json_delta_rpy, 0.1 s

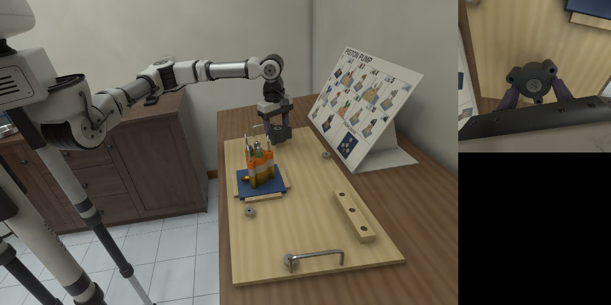R 798 24 72, 0 0 -100, -100 -2 0, 59. Base. Camera 377 -665 504, 27 81 -52, 90 -41 -17

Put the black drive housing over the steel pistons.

{"arm": {"position": {"x": -2.4, "y": -2.1, "z": 25.4}, "rotation": {"roll": -0.1, "pitch": 0.0, "yaw": 8.8}, "grip": 0.44}}
